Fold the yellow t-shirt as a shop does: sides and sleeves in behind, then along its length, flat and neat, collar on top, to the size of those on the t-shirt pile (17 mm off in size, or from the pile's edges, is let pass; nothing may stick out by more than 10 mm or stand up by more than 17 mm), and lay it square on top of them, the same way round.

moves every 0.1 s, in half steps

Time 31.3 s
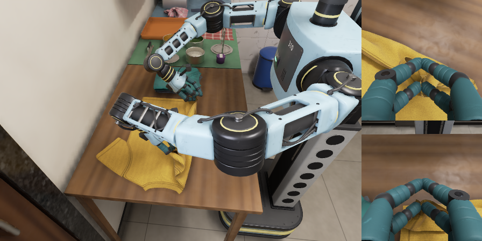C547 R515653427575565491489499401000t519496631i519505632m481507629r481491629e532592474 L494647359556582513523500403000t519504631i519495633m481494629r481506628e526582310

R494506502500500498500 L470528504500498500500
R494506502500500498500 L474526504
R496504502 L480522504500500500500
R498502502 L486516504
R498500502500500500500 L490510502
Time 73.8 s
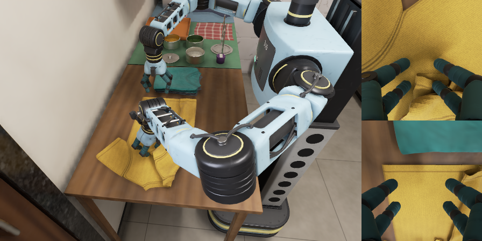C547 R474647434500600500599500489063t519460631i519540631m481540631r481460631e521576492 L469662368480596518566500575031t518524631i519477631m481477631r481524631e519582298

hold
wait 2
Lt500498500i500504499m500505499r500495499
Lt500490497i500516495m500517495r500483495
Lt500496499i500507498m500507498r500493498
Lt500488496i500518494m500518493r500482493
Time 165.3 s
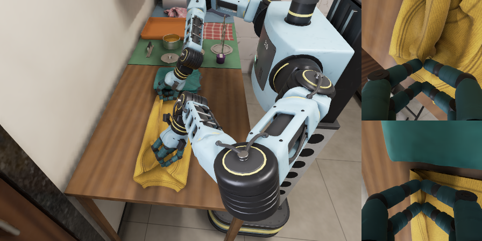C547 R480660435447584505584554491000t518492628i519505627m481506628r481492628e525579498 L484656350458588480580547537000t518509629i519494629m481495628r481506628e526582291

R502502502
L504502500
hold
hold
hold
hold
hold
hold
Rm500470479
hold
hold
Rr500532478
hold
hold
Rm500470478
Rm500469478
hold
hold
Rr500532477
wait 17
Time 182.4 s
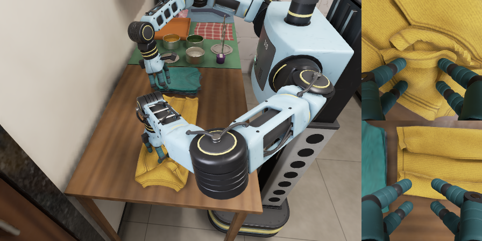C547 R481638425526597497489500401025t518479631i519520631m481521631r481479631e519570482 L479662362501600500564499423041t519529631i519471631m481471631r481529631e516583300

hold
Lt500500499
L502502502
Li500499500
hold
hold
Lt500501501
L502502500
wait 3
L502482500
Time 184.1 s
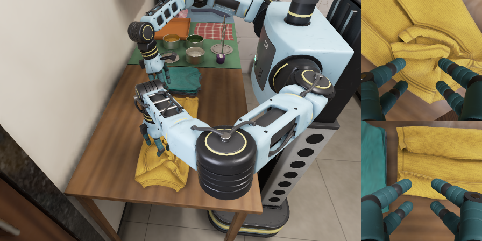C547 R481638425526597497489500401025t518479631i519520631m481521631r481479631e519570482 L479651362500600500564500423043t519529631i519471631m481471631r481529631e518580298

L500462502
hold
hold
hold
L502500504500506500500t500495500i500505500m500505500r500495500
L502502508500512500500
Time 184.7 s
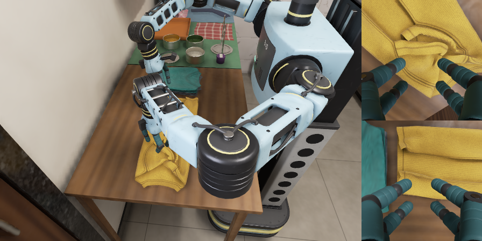C547 R481638425526597497489500401025t518479631i519520631m481521631r481479631e519570482 L479647363500600500563500422041t519528631i519471631m481472631r481528631e518579298

L504504510500518502500t500495500i500505500m500505500r500495500
L504506512500524502500t500495500i500505500m500505500r500495500
L504508514500528500500t500495500i500505500m500505500r500495500e490498512
L502508518500530500500t500495500i500505500m500505500r500495500e488498514
L502510518500532500500t500495500i500505500m500505500r500495500e488500514
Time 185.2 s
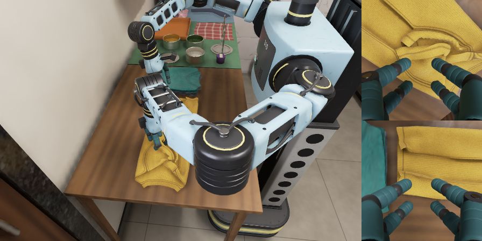C547 R481638425526597497489500401025t518479631i519520631m481521631r481479631e519569482 L479649365500600500548500412025t519520631i519479631m481480631r481521631e517579300

L502510518500534500500t500495500i500505500m500505500r500495500e488504514
L504510518500536500500t500495500i500505500m500505500r500495500e488506514
L504510520500538500500t500495500i500505500m500505500r500495500e486502518
L504512520500536500500t500495500i500505500m500505500r500495500
L502512520500536500500t500496500i500505500m500505500r500495500
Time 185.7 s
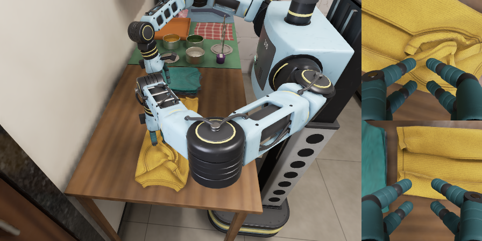C547 R481638425526597497489500401025t518479631i519520631m481521631r481479631e518569482 L479652369500600500523500403011t519512631i519485631m481486631r481514631e514579303

L502510518500534500500t500497500i500505500m500504500r500496500
L502508518500534500500t500494498i500509497m500508497r500492497
L504508516502530502500t500499500i500502500m500501500r500498500
L504508514502528502500
L504506512500524500500
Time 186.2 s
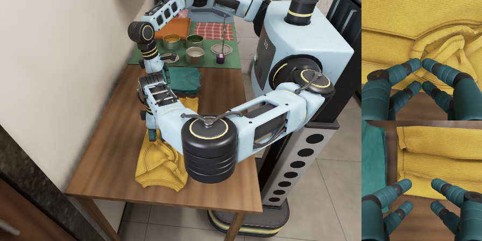C547 R481638425526597497489500401025t518479631i519520631m481521631r481479631e518569482 L479654373500600500498500400001t519508631i519491630m481491630r481509630e512581306

L502508510500520500500m500499501
L502518508500512500500
L502530504
L502536502
L502538500
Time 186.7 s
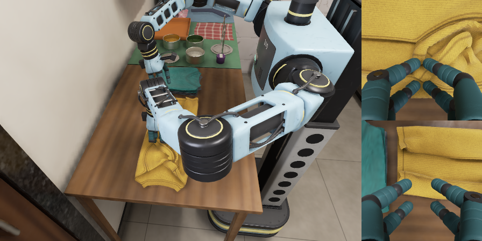C547 R481638425526597497489500401025t518479631i519520631m481521631r481479631e519569482 L479659374500600500489500401002t519509631i519490631m481490631r481509631e511583307

L502526500
hold
hold
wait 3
L502500500
L502502500
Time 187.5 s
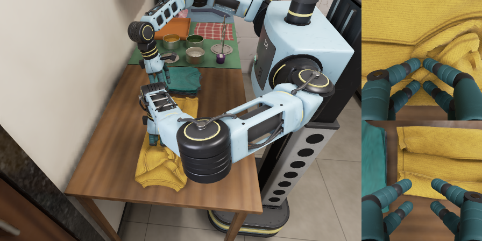C547 R481638425526597497489500401025t518479631i519520631m481521631r481479631e518569482 L479662374500600500490500401002t519509631i519490631m481490631r481509631e511584308

L502504502
L502504502
hold
L502504500
hold
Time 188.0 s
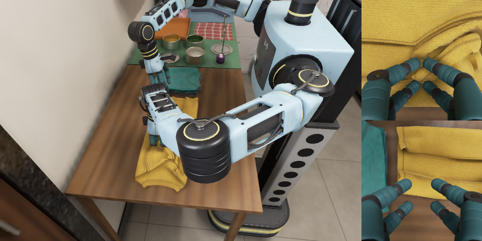C547 R481638425526597497489500401025t518479631i519520631m481521631r481479631e518569482 L479663374500600500490500401002t519509631i519490631m481490631r481509631e511585308

hold
hold
Lt500501500
L502502500
hold
Lr500501501
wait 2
L502482500
L502462500
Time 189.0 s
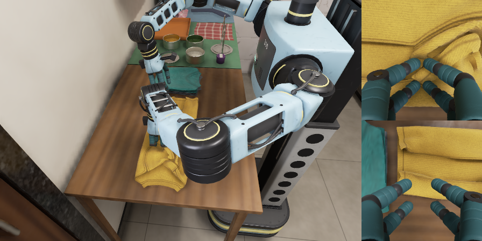C547 R481638425526597497489500401025t518479631i519520631m481521631r481479631e518569482 L479662374500600500490500401003t519510631i519490631m481490631r481509631e511585308

L502442502
L504432502
L504432502498502500500
L502440502r500500499
L502460502
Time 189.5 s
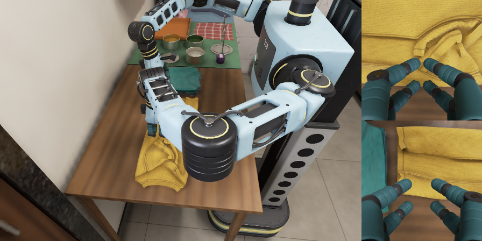C547 R481638425526597497489500401025t518479631i519520631m481521631r481479631e518569482 L479649374499600500489500401003t519510631i519490631m481490631r481510631e512580306

hold
L502494500
hold
hold
B501499504
B503494517
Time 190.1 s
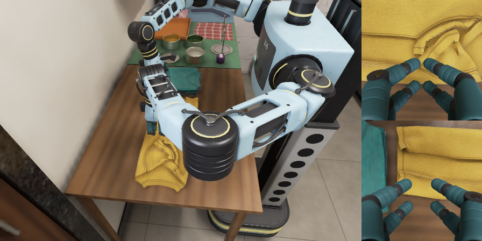C547 R481638425526597497490500401025t518479631i519520631m481521631r481479631e518569482 L479647374500600500489500401003t519510631i519490631m481490631r481510631e512579306

B507488534
B511483549
B513480559
B514479564
B514479562
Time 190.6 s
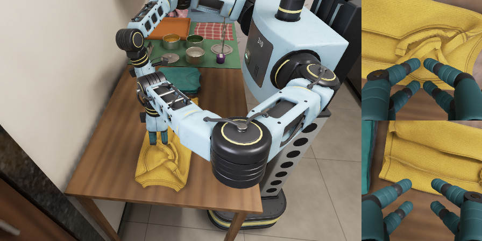C547 R473638414526597502508500400025t518479631i519520631m481521631r481479631e499569476 L481647363500600500508500400003t519510631i519490631m481490631r481510631e526579302

B512482554
B508486542
B505492525
hold
hold
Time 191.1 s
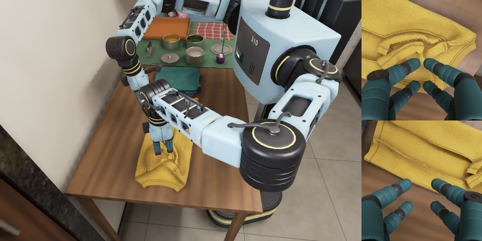C547 R469638404525597506521500402025t518479631i519520631m481521631r481479631e487569470 L484647355500600500521500402003t519510631i519490631m481490631r481510631e536579301

hold
R502498502
hold
hold
hold
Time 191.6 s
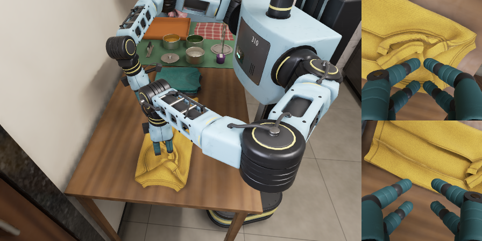C547 R469638404525597506521500402025t518479631i519520631m481521631r481479631e487569470 L484647355500600500521500402003t519510631i519490631m481490631r481510631e536579301

L502502492500506500500
L500508482500510500500
L500512470500516500500
L498516462500520500500
L498518458500524500500
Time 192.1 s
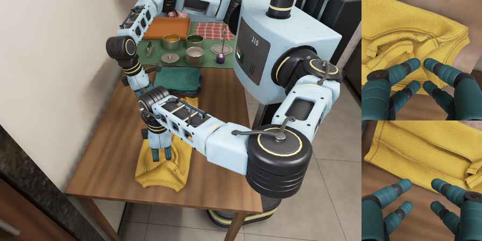C547 R469638404525597506521500402025t518479631i519520631m481521631r481479631e487569470 L483650349500600500510500401003t519510631i519490631m481490631r481510631e538580299

L498518456500526500500
L498518456500524500500
L498516458500524500500
L498514464498520500500
L500514470498516500500
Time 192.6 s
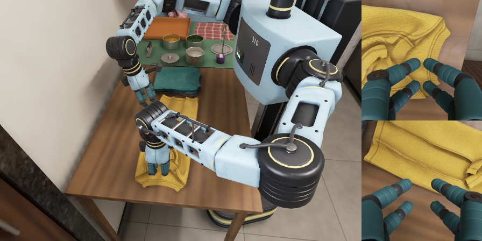C547 R469638404525597506521500402025t518479631i519520631m481521631r481479631e487569470 L482654340500600500493500400003t519510631i519490631m481490631r481510631e543583296

L500518482500510500500
L502524492
L502530498500502502500
L502536502
L502536502
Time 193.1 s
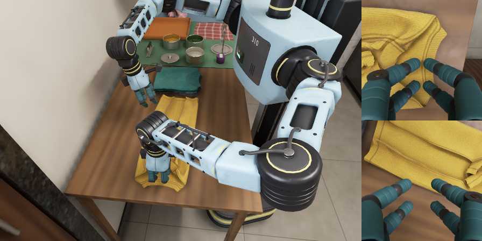C547 R469638404525597506521500402025t518479631i519520631m481521631r481479631e487569470 L482660338500600500489500401003t519510631i519490631m481490631r481510631e543585296

L502530502e492506504
L502518502
hold
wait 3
L502500502
hold
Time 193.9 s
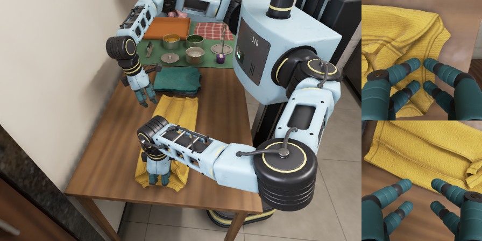C547 R469638404525597506521500402025t518479631i519520631m481521631r481479631e487569470 L482664338500600500489500401003t519510631i519490631m481490631r481510631e542586296

L502502502
hold
L500502500
hold
L502502502
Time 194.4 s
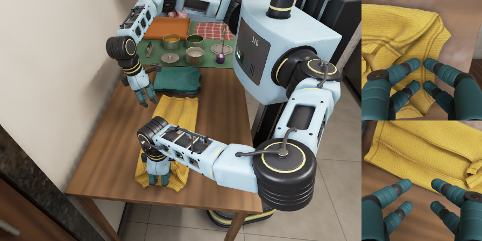C547 R469638404525597506521500402025t518479631i519520631m481521631r481479631e487569470 L482664338500600500489500401003t519510631i519490631m481490631r481510631e542586296

L502502502
L502502500
L502500496
L500500490
L500500484
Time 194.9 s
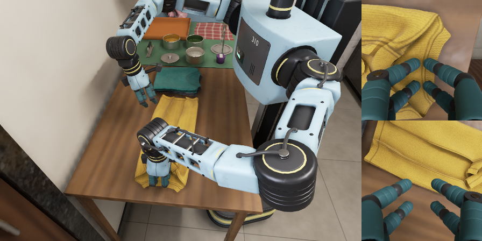C547 R469638404525597506521500402025t518479631i519520631m481521631r481479631e487569470 L482665337500600500489500401003t519510631i519490631m481490631r481510631e543586296

L498500480
L500500478
L498500476
L498500474
L498500476
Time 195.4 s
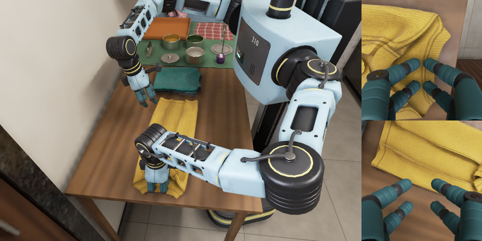C547 R469638404525597506521500402025t518479631i519520631m481521631r481479631e487569470 L482665332500600500489500401003t519510631i519490631m481490631r481510631e545586295

L500500478t500499500i500501500
L500500480
L500502482
L500500486
L500500490t500501500
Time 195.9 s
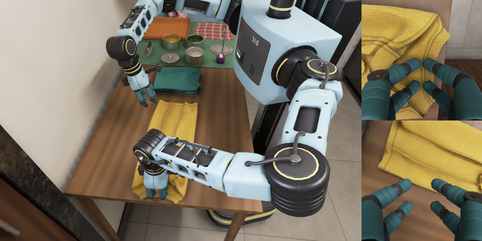C547 R469638404525597506521500402025t518479631i519520631m481521631r481479631e487569470 L481665328500600500489500401002t519509631i519491631m481490631r481510631e546587294

hold
hold
hold
Rt500499500i500502500m500501500r500499500 L502492500498500500500
L502482500498500498500
L502468504
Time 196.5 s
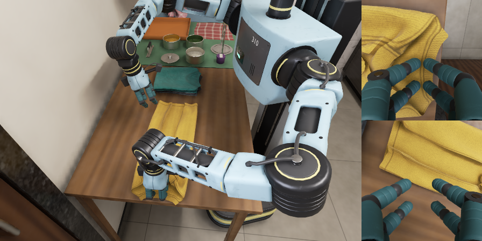C547 R469638404525597506521500402027t518478631i519522631m481521631r481479631e487569470 L481663327500600500489500401002t519509631i519491631m481490631r481510631e547586294

L502456508t500506500i500493500m500494500r500506500
L506448514t500513500i500487500m500488500r500512500
L508446522500500502500m500488500
R504502506500502500500 L514450534500500504500
R506504510498504500500 L518454544498500504500
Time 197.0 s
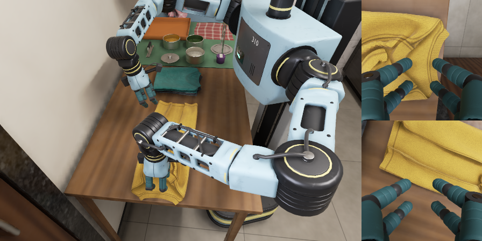C547 R470638405526597506520500402028t518478631i519522631m481522631r481478631e487569470 L483652331499600500489499401027t519522631i519479631m481479631r481521631e548583293

R508506514 L522460554498500506500
R508506518498504502500 L526468564498500506500
R508506520498506502500 L528474572500500508500e490484506
R510508520498508502500 L532478580500500508500
R512510520496508500500 L534480584498500508500
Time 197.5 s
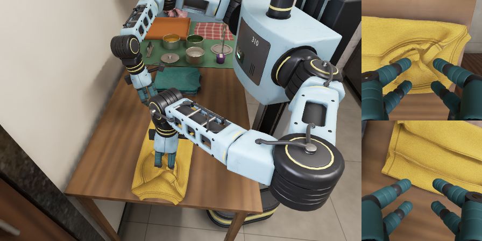C547 R471640408525597503516499401028t518478631i519522631m481522631r481478631e487569475 L488646346493600498490497401028t519522631i519478631m481478631r481521631e547580294

R512510522496508500500 L534484588498500508500
R510510524496508500500 L534486592498500508500
R510510526496508502500 L534488594498500508500
R512512526498510502500 L532490596498500508500
R514512526496510502500 L532492596498500508500e440488548
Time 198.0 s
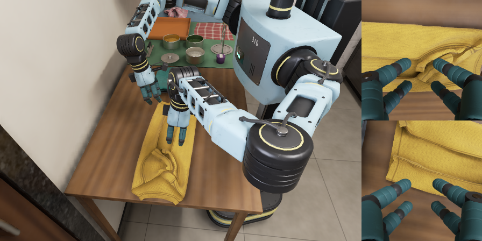C547 R473642413524597499509496401028t518478631i519522631m481522631r481478631e488570482 L495643366486599495490494401028t519522631i519478631m481478631r481521631e538578300

R514512526496510500500 L532494596498500508500e438484556
R514512526496510500500 L530496596498500508500
R514512528496510500500 L528498596498500508500
R514512526496510502500 L528500596498502506500
R512512526498510502500e510496530 L528502596498502506500
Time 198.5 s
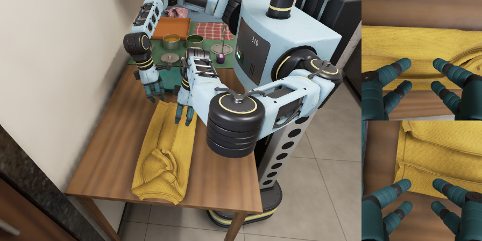C547 R476645419522597494502493400028t518478631i519522631m481522631r481478631e490571490 L501643387481598493490491401028t519522631i519478631m481478631r481521631e523576315

R512512524498510502500 L526506594498500506500
R514512524498508500500 L524510592500500506500
R514512524496508500500 L524512592500500506500
R512510524496508500500 L524514590500502506500
R512510522496508502500 L522516586500500506500
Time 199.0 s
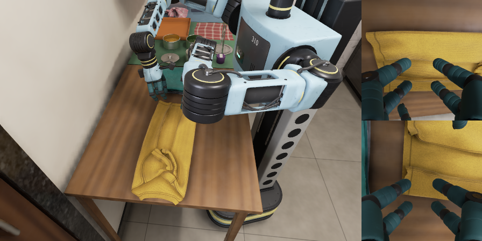C547 R478648424521597490495490401028t518478631i519522631m481522631r481478631e492571497 L506645407477597491491488401028t519522631i519478631m481478631r481521631e513577336

R512510520498508502500 L520518580500500506500e482508590
R512508518498508502500 L518520574500500504500
R512508516498508500500 L516520564500502504500
R510506514498506500500 L514516554
R508506512498506500500 L512514540
